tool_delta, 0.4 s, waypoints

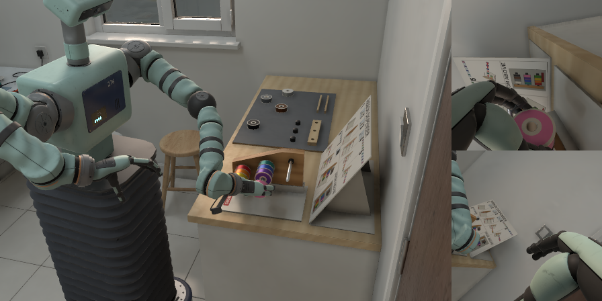R -216 536 778, 46 87 19, 80 -50 32, 81, tips 13 -10 103, 18 89 104, 3 90 105. L 67 773 1065, 25 60 76, -97 9 24, 50, tips 13 -7 105, 18 -69 105, 4 -70 105. Base. Camera 875, -2 51 86, 100 5 0

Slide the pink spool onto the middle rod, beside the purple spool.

R501501500t500500500i500500500m500500500 L482500531501499500485t501486499i499509499m500506499 B500500500
